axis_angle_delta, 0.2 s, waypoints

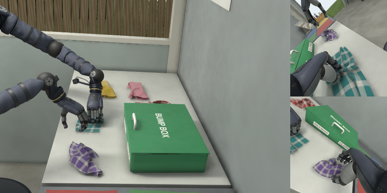R 541 -251 128, 0 0 -100, 100 8 0, 53, tips 15 13 124, 21 81 125, 4 81 125, -13 81 121, -27 83 109. L 574 19 17, 0 1 -100, -5 100 1, 1, tips 14 -33 125, 21 -49 125, 5 -51 125, -13 -48 122, -27 -49 109. Base. Camera 773 -1542 832, 3 92 -39, 100 0 8

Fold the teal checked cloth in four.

right position: 0.1 0.0 0.0; gripper: 5.3; thumb: 0.0 0.0 0.0; index: 0.0 0.0 0.0; ring: 0.0 0.0 0.0; little: 0.0 0.0 0.0
left position: -0.1 -0.2 -0.2; rotation: -0.69 0.69 -0.22 0.2; gripper: 0.0; thumb: 0.2 -1.4 -0.4; index: -0.1 0.5 -0.2; middle: 0.0 0.2 -0.1; ring: 0.0 -0.1 0.0; little: 0.0 -0.1 0.0
